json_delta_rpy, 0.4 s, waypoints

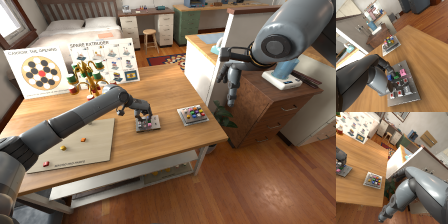R 493 -154 1142, 0 0 -100, 100 0 0, 96, tips 17 -13 122, 29 106 123, 6 107 125, -18 107 121. L 609 162 850, -1 -3 -100, -47 88 -2, 9, tips 17 -28 124, 25 -63 125, 6 -44 75, -13 -40 66. Camera 130 6 1405, 69 5 -72, 7 -100 0

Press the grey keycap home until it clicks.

{"right": {"position": {"x": 0.4, "y": 0.0, "z": -0.3}}, "left": {"position": {"x": -0.8, "y": 0.6, "z": -2.2}, "rotation": {"roll": 0.2, "pitch": 0.1, "yaw": 0.0}, "grip": 0.10, "thumb": {"thumb_x": -0.1, "thumb_y": -0.6, "thumb_z": 0.0}, "index": {"index_x": 0.2, "index_y": -1.6, "index_z": 0.3}, "middle": {"middle_x": 0.0, "middle_y": 0.0, "middle_z": 0.1}, "ring": {"ring_x": 0.0, "ring_y": 0.0, "ring_z": 0.1}}}
